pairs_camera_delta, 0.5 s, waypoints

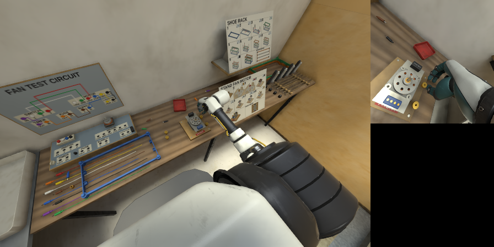R 114 -80 826, 1 58 81, -49 -71 51, 13, tips 16 35 123, 23 63 124, 6 63 124, -10 40 66, -21 39 60. Base. Head -29 55. Camera 1553, 0 -57 -82

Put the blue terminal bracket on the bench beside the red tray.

position x=-14 y=+82 z=-42 rotation rx=-0.2 ry=-0.1 rz=+0.0 grip=+9 thumb thumb_x=-1 thumb_y=-6 thumb_z=+2 index index_x=+0 index_y=+3 index_z=+1 middle middle_x=+0 middle_y=+3 middle_z=+1 ring ring_x=+0 ring_y=+0 ring_z=+0 little little_x=+0 little_y=+0 little_z=+0 | base forward=+0 left=+0 turn_left=+0.0
